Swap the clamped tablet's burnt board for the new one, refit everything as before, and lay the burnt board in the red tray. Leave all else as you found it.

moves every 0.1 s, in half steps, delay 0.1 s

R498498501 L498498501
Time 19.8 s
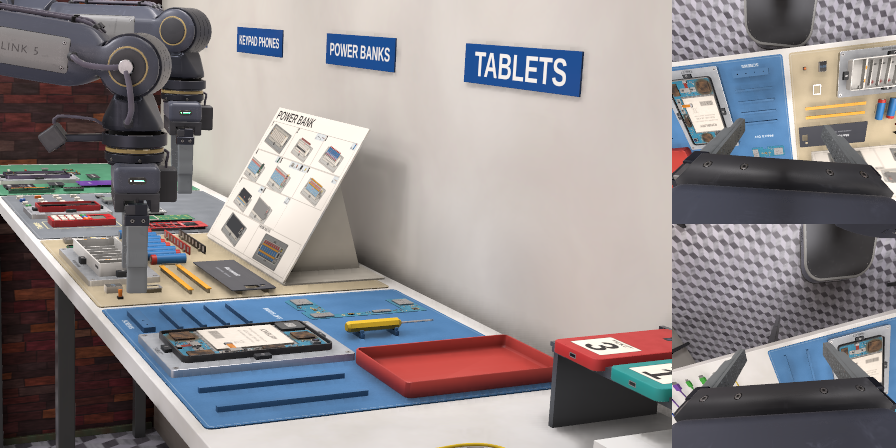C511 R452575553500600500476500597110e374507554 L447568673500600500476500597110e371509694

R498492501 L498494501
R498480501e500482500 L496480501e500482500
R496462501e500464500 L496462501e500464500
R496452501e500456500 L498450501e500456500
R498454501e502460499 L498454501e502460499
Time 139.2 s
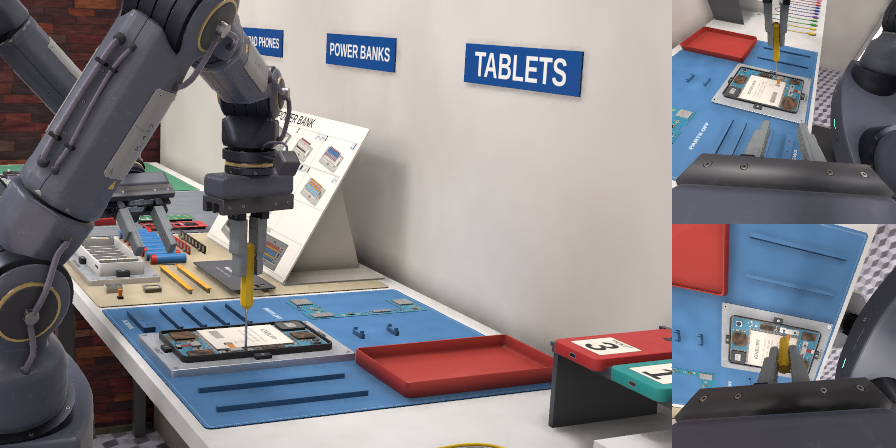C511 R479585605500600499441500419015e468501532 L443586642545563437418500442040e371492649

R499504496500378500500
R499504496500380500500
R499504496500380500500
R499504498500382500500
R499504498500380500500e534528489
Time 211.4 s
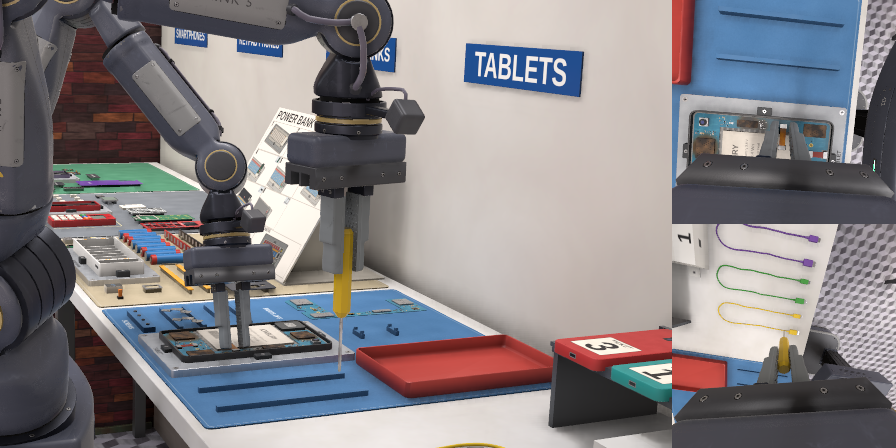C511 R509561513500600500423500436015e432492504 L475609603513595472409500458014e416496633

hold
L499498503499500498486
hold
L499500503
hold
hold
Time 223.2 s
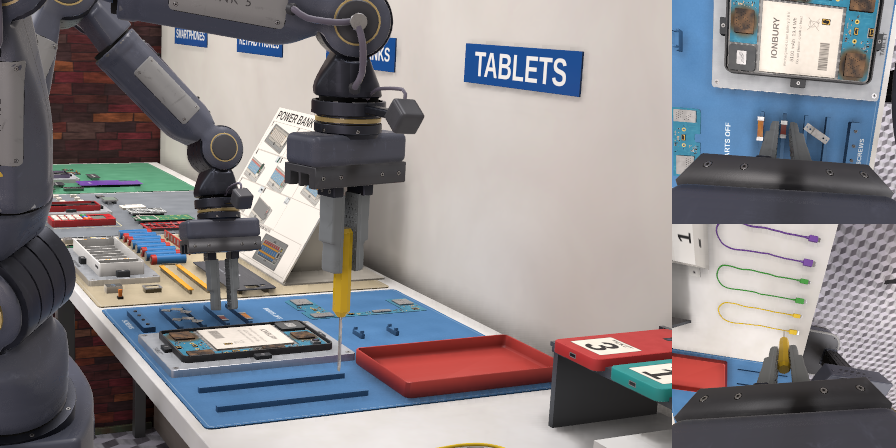C511 R509561514500600500423500436015e432492504 L467608649511597477409500458014e406496650

L539488462510500503500
L555494448511500507500
L563498439513500506500
L564498438513500506500
L566498435513500506500
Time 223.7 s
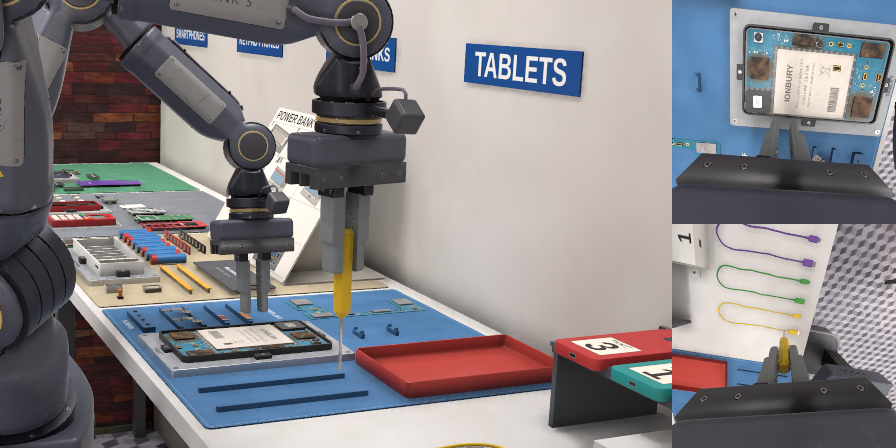C511 R509561513500600500423500436015e432492504 L482606635506599487409500458014e418498638

L566500435513500506500
L564498436513500506500
L556498445512500504500
L547500453510500503500
L528506473
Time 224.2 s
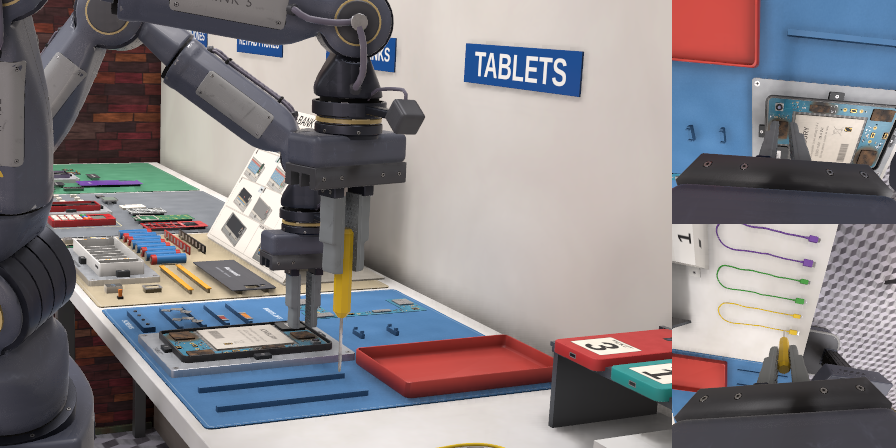C511 R509562513500600500423500436015e432492504 L499606618500600499409500458014e433505622

L514512486502500499500
hold
L498502501
hold
hold
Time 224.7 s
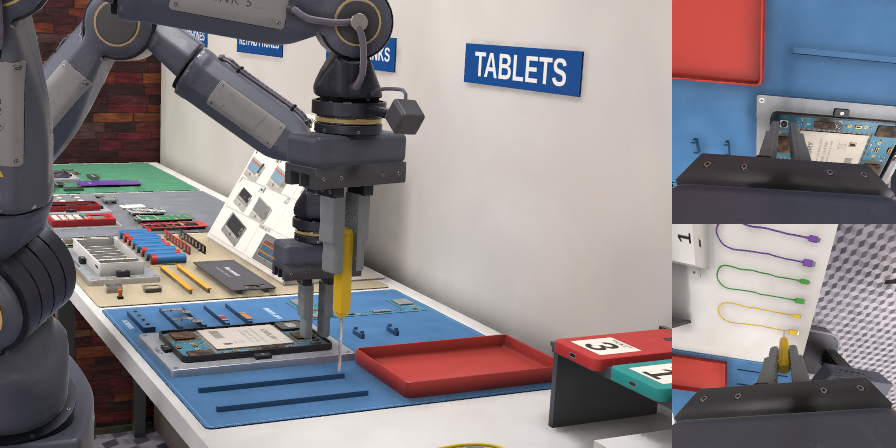C511 R509561513500600500423500436015e432492504 L501608617500600500409500458014e435506621

hold
L498504501
L500508500
L498508501
L498504501
L498502501
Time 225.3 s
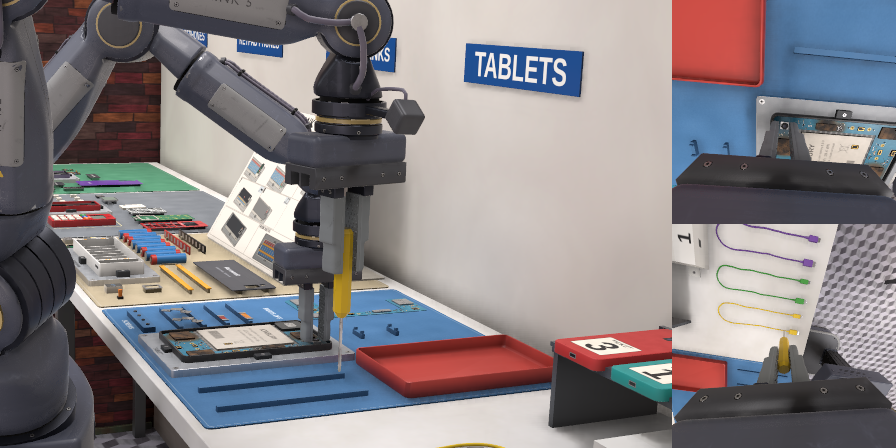C511 R509561513500600500423500436015e432492504 L501610617500600500409500458014e436507620

hold
hold
hold
L496498500500500500486
hold
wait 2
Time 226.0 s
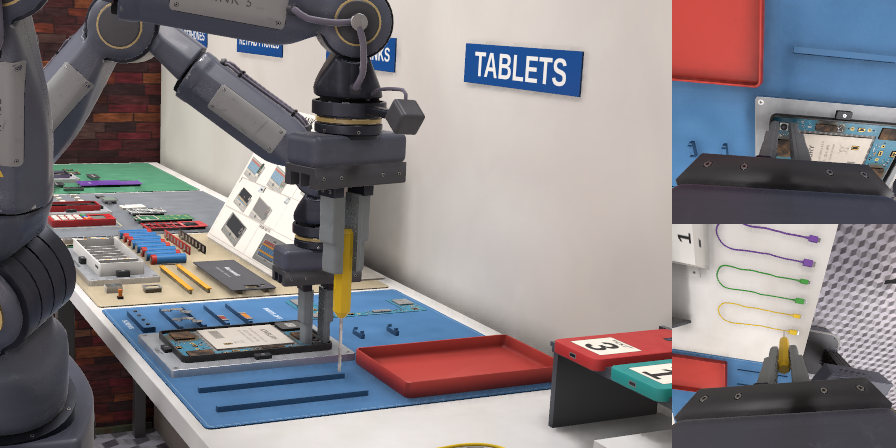C511 R509561513500600500423500436015e432492504 L501610616500600500409500458011e436507620

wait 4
L496496501
L496490501
L494480502
L490474508
L476482526
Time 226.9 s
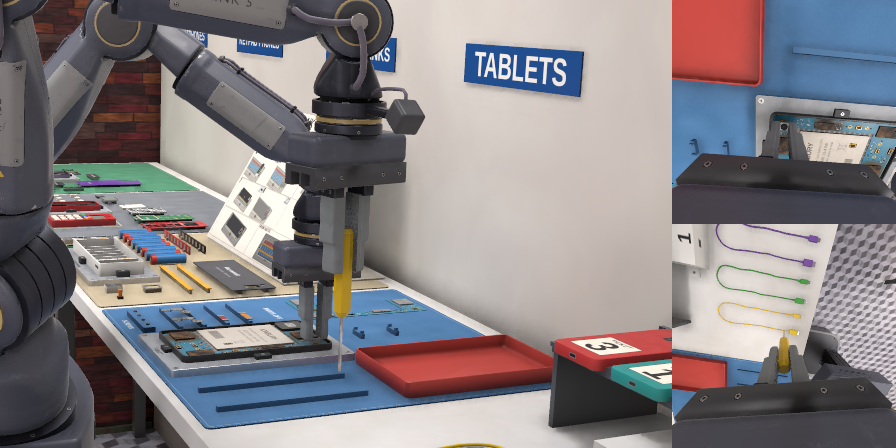C511 R509561513500600500423500436015e432492504 L500607617500600500409500458011e434505621

L455492544
L437498561
L430498571
L426498572e452476548
L426500572
